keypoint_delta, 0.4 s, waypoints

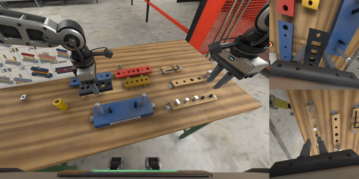R 291 271 245, 0 100 0, -24 0 97, 24. L -166 328 276, 0 100 1, 25 1 -97, 56. Base. Head 0 52. Camera 1283, 0 79 62, 100 0 0

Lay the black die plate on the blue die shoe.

R500500500500500499500500499 L589457443497499509503500489 B500500500
